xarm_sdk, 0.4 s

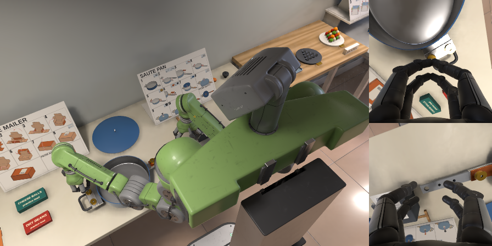R 468 -15 938, 1 1 -100, 20 98 1, 52, tips 18 -34 147, 18 34 146, -18 34 147, -18 -34 147. L 474 497 930, 1 0 -100, -89 45 -1, 0, tips 19 8 142, 18 -3 140, -18 -5 146, -18 5 146. Base. Camera -262 354 2041, 57 -28 -77, -48 -88 -3
right.set_servo_cartesian([467.7, -14.7, 938.0, 179.3, 0.6, 168.4])
right.set_gripper_position(350)
right.move_thumb(18.2, -33.9, 146.8)
right.move_index(18.4, 34.0, 146.2)
right.move_middle(-18.4, 33.7, 146.8)
right.move_ring(-18.4, -33.5, 146.5)
left.set_servo_cartesian([473.8, 497.3, 930.4, -179.7, 0.4, -116.8])
left.set_gripper_position(0)
left.move_thumb(18.7, 7.6, 141.9)
left.move_index(18.4, -2.8, 140.0)
left.move_middle(-18.4, -4.5, 146.0)
left.move_ring(-18.4, 5.1, 145.9)
base.move(0.0, 0.0, 0.0)

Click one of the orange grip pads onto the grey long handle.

right.set_servo_cartesian([459.2, -144.3, 937.5, 179.9, -0.1, 171.8])
right.set_gripper_position(352)
right.move_thumb(18.2, -34.3, 146.8)
right.move_index(18.4, 34.4, 146.2)
right.move_middle(-18.4, 33.2, 146.7)
right.move_ring(-18.4, -33.0, 146.5)
left.set_servo_cartesian([448.8, 410.7, 912.4, -180.0, 0.0, -95.8])
left.set_gripper_position(34)
left.move_thumb(18.5, 11.3, 146.9)
left.move_index(18.4, -8.4, 146.7)
left.move_middle(-18.4, -3.7, 146.2)
left.move_ring(-18.4, 3.7, 146.4)
base.move(-0.1, 0.1, 0.0)
